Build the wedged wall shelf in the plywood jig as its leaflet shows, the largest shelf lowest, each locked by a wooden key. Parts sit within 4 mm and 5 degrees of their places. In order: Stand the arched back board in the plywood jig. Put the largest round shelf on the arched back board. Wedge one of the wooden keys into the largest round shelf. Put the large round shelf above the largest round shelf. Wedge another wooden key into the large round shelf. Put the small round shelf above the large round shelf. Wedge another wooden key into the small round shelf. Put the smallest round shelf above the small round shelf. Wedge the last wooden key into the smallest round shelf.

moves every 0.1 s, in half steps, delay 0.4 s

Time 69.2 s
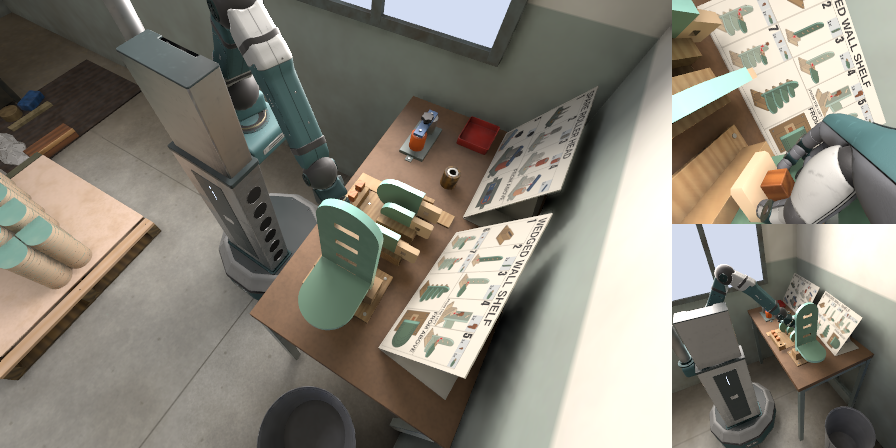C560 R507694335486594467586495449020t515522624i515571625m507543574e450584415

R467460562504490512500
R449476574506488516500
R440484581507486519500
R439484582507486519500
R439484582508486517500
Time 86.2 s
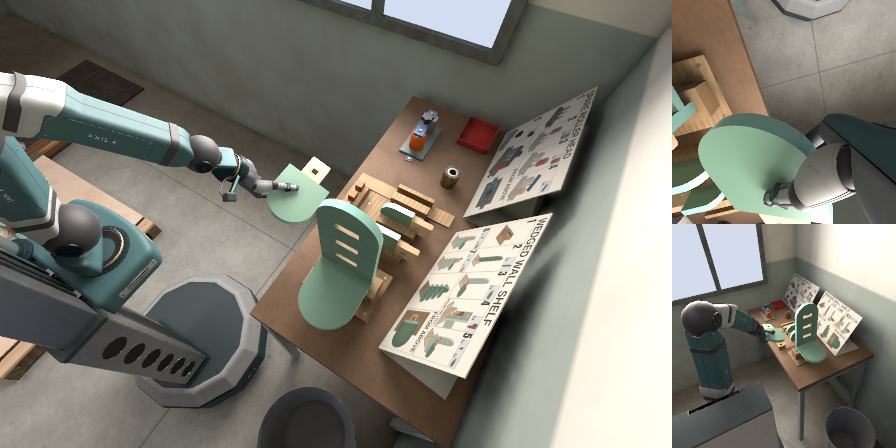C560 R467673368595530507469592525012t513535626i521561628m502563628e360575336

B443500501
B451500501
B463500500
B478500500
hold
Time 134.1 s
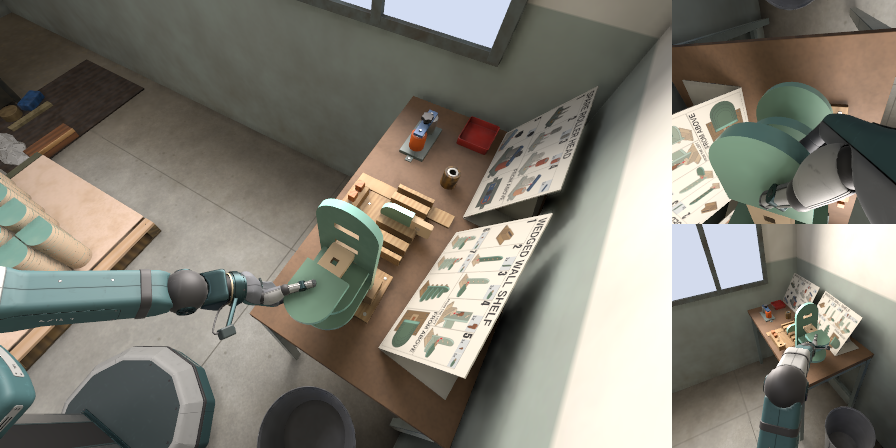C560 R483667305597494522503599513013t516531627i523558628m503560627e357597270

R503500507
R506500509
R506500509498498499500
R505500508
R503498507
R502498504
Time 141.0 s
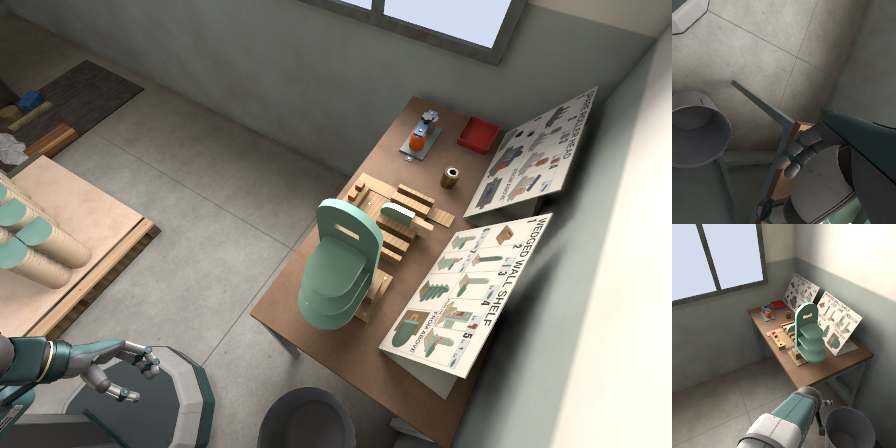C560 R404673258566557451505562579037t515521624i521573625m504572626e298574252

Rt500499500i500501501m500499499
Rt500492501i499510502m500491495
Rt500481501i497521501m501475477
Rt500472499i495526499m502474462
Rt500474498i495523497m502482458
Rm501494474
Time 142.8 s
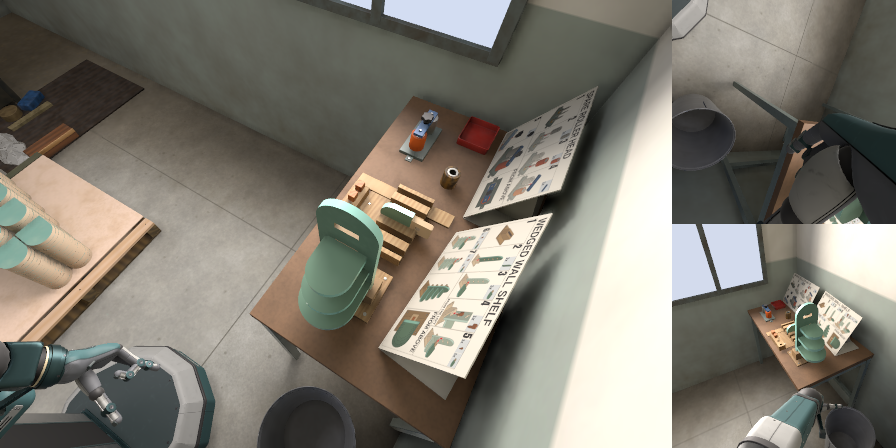C560 R403673257565557450506561579071t515488623i516604624m506544574e298574252

B529500499
B533500499
B538500499
B542500498
B546500498
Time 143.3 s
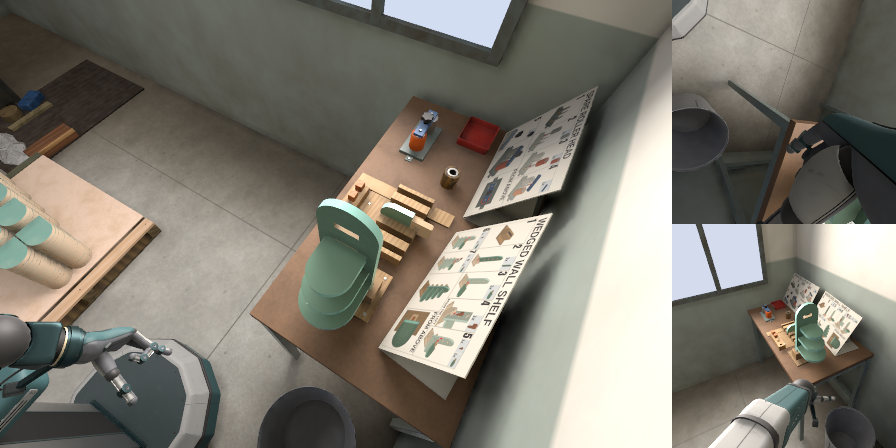C560 R409673267565557450506562579071t515488623i516604624m506544574e304574262

B550500498
B553500499
B556500498
B559500498
B563500498
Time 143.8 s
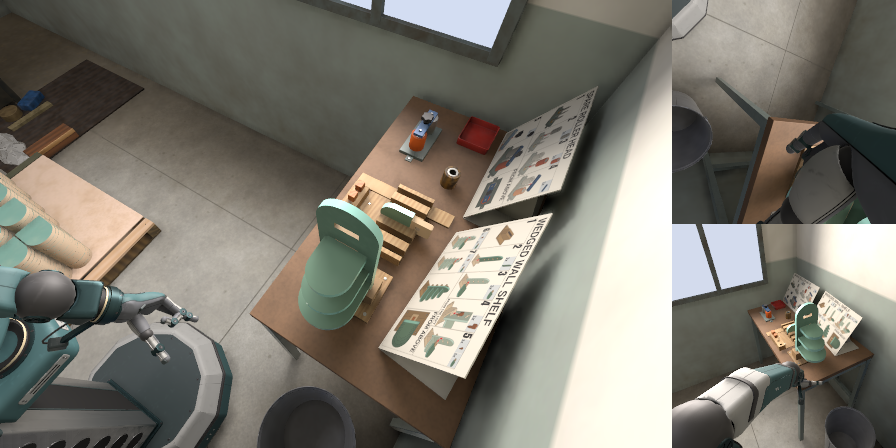C560 R421673286565557450507561579071t515488623i516604624m506544574e315574282

B566500498
B568500498
B570500498
B572500498
B574500497
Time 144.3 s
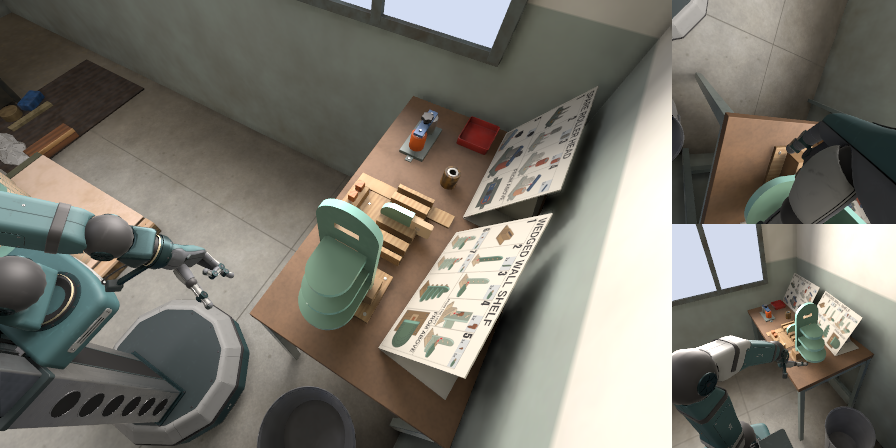C560 R435673309565557449507562579071t515488623i516604624m506544574e328574303

B576500497
B577500497
B578500498
B579500498
B579500497
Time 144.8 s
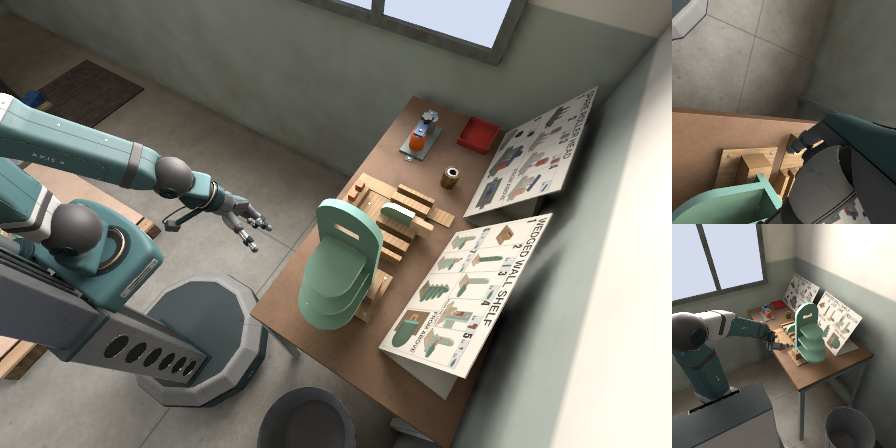C560 R457673344564557449508562578071t515488623i516604624m506544574e351574341

B578499497
B578499497
B578500499
B578500500
B577500498
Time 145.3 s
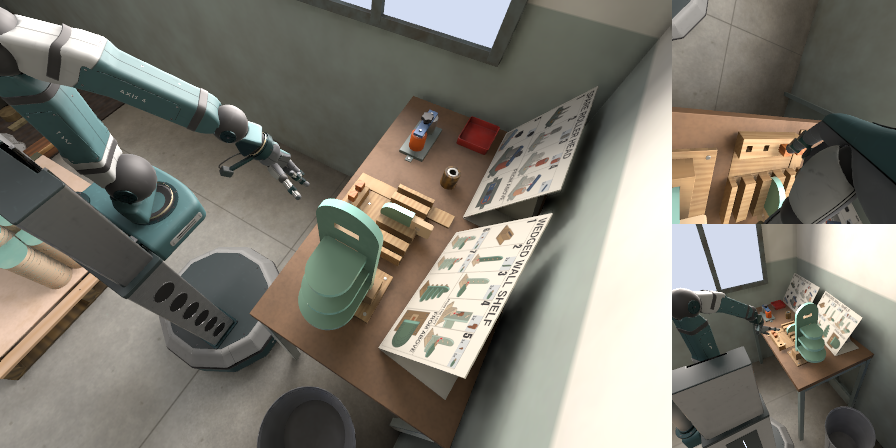C560 R479673378564557448509562578071t515488623i516604624m506544574e373574376

B575500498
B573500498
B571500498
B570500497
B568500498
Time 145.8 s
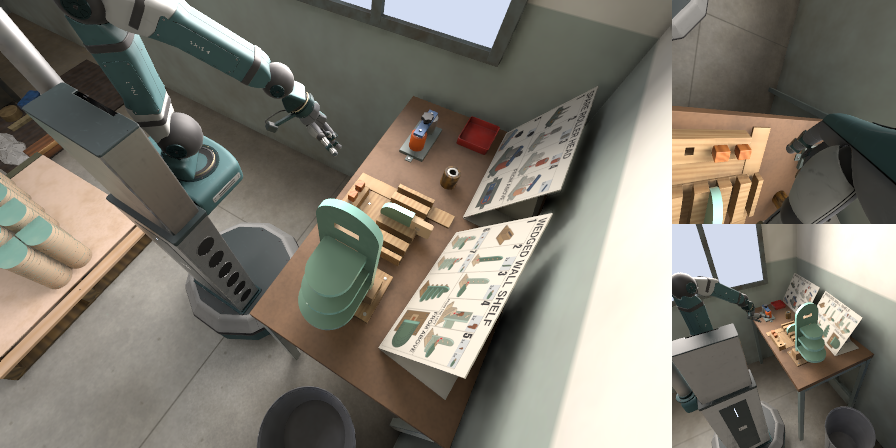C560 R498673408563557448509562578071t515488623i516604624m506544574e390574403

B564500498
B561500498
B558500498
B555500498
B552500498
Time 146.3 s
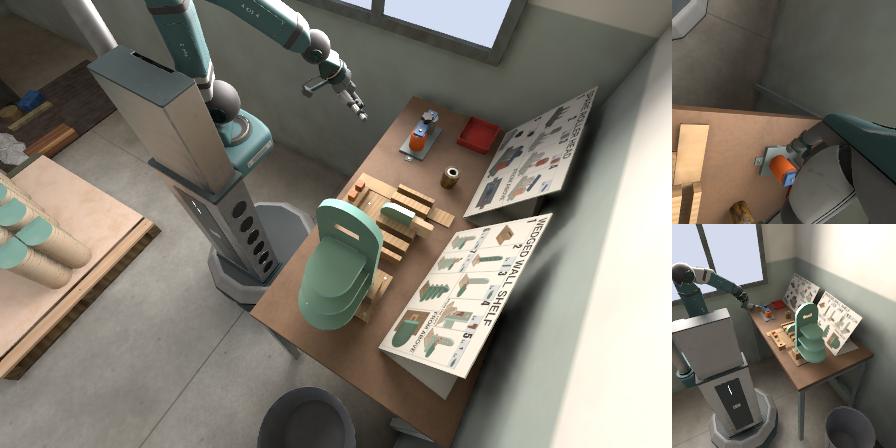C560 R520673441563557447510562578071t515488623i516604624m506544574e414574440

B548500498
B544500499
B540500499
B536500499
B532500499
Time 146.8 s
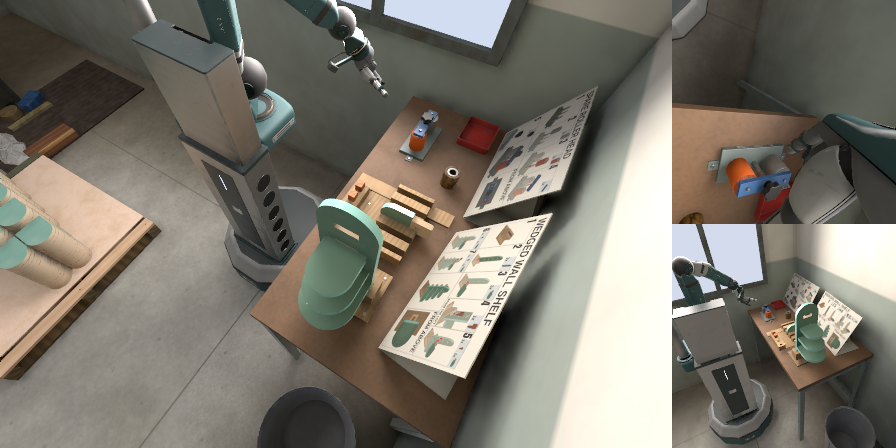C560 R535673464563557447510562578071t515488623i516604624m506544574e429574464

B527500499
B523500499
B518500500
B513500500
B509500500
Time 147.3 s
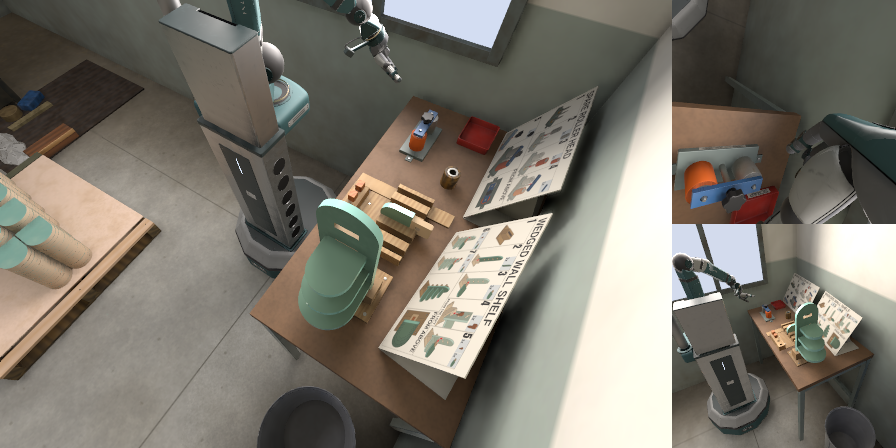C560 R544673478563557447510562578071t515488623i516604624m506544574e438574477

hold
hold
hold
hold
hold
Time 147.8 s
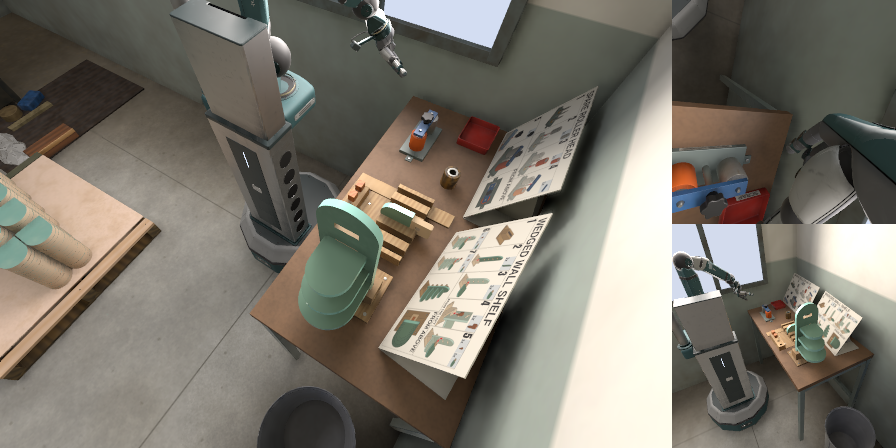C560 R549673484562557447511562578071t515488623i516604624m506544574e443574484

hold
hold
hold
R496502488503508499500t500510501i499494501
R490506475506516502500t500516501i499487501
R486508462511526502500t500515501
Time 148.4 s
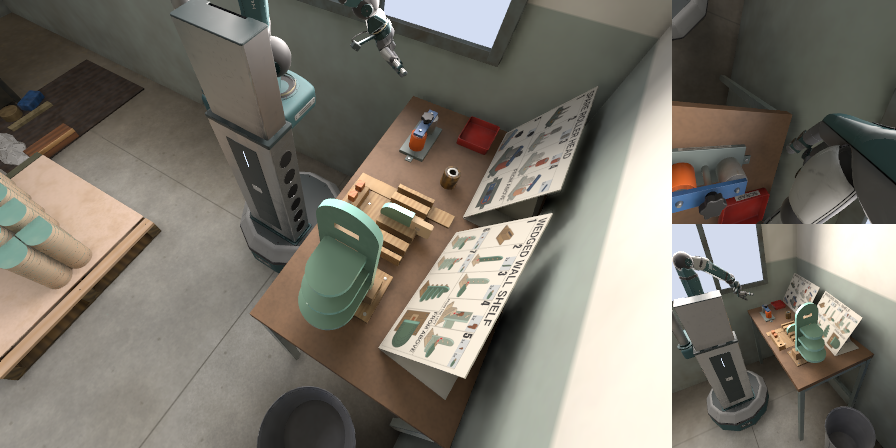C560 R549673484562557447510562578071t515488623i516604624m506544574e443574484

R482510455513532502500t500512500i500493499
R481510449513536502500t500513500i501493499
R480510446513536502500t500514500i500489500
R480510446513536502500t500512500i500488500
R480510446513536499500t500510500i500488500
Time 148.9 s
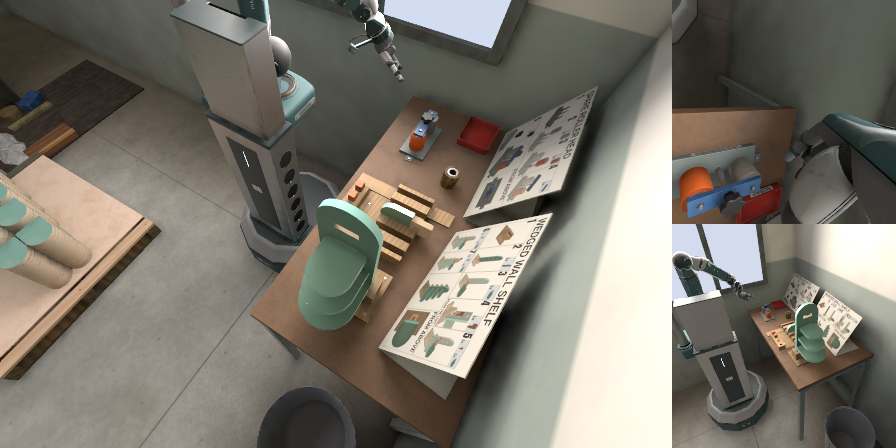C560 R546675478554561442521557579049t515503624i515591626m506544574e442574485

R481510445513536499500t500498500i500499500
R481512445513536499500t500509498i501489498m500500499
R480512446513536499500t500502500i500495500m500499500
R480510446512536496500
R480508446510536495500t501508499i501492499m500500499
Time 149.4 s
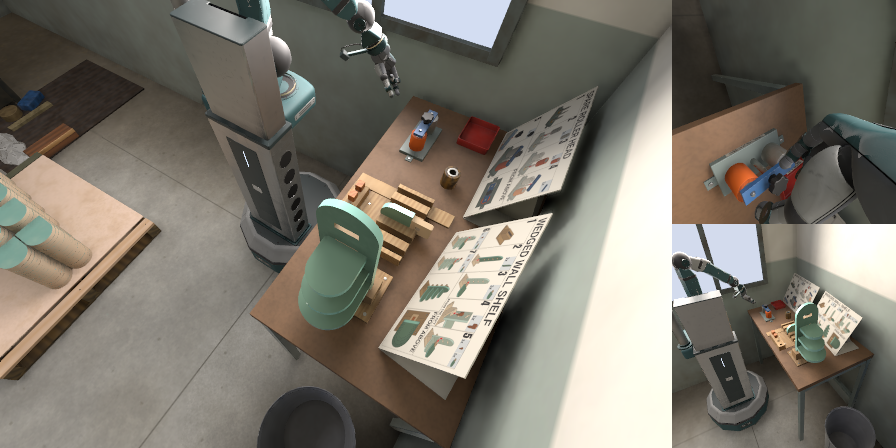C560 R540678464532569435549547574025t515520625i515576626m506544574e441574485

R481510445510536495500t502524493i503476493m500500497
R480510446510536495500t500499500i500501500m500501500
R480510446510538495500
R480510446512536493500m500500502
R480510446510536492500
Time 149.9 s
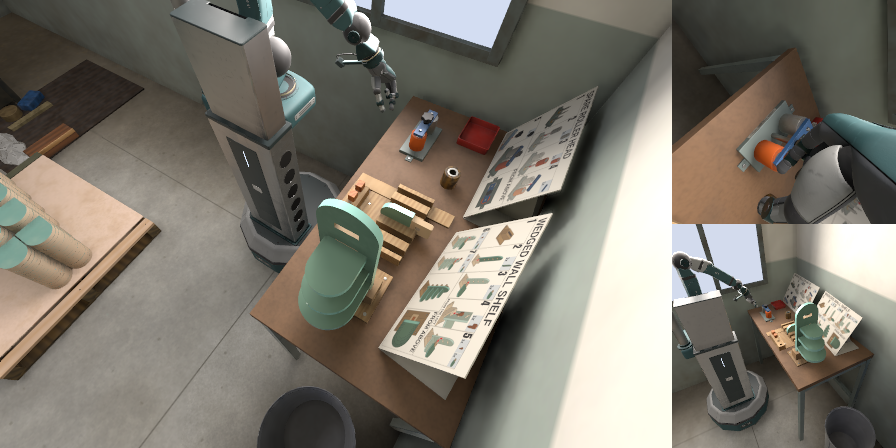C560 R534681451513575436572538558007t516531623i517562624m506543573e443574486

R480510446510536492500
R478510445510536492500
R478510445510536492500
R478510445508536491500
R478510445508536491500
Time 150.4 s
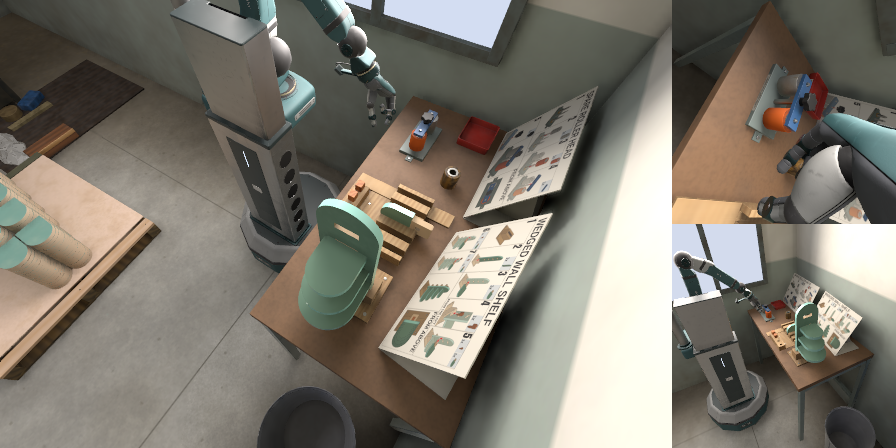C560 R529684438497581442590528535019t515523624i516570625m506543574e446574485

R478510445508536488500
R476510446508536488500
R476510446508536488500
R476510446508534488500
R477510444506534487500
